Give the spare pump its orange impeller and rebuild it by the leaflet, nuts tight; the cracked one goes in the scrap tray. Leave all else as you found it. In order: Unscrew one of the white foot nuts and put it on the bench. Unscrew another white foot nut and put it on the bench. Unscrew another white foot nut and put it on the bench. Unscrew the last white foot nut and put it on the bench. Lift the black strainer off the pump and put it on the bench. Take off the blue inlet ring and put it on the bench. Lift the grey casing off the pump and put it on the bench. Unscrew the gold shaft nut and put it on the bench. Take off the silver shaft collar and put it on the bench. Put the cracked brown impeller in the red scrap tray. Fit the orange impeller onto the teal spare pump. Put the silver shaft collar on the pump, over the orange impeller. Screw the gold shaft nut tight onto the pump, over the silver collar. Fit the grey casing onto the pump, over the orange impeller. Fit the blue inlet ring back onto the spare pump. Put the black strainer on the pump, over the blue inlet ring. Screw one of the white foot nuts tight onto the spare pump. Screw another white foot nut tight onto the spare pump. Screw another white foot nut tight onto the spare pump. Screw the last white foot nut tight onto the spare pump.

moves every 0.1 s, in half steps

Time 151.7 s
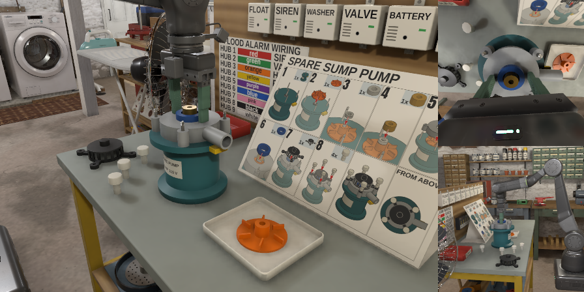C524 R483556418500600500573500431072e400468387

R498500499500500500460
R498500499500500500460
hold
hold
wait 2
R497498501500500500460
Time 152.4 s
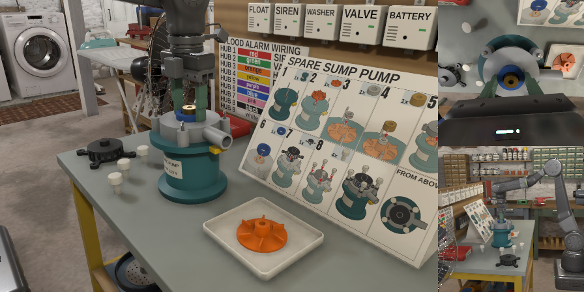C524 R483556418500600500573500431056e400469387

R497498501500500500490
R498498499500500500490
R498500499500500500490
hold
R498498499
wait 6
R498480499
R497458501
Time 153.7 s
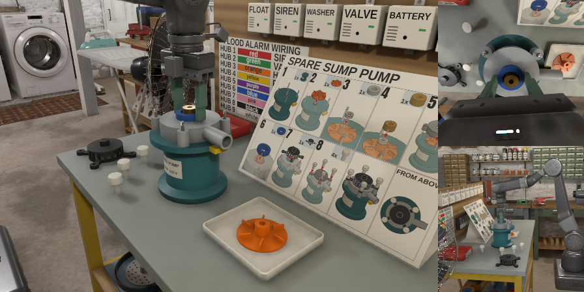C524 R483555418500600500573500431056e400468387

R495446506501504498500
R489448519501512498500
R472466549500528500500
R459488578499546502500
R448512600500558500500
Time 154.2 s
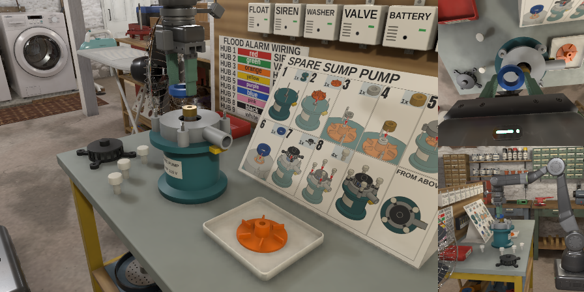C524 R478545428500600500557500418056e396468388

R446532605502562501500
R451560594502556501500
R461588579502548501500
R469610561502536501500
R474618545503528499500
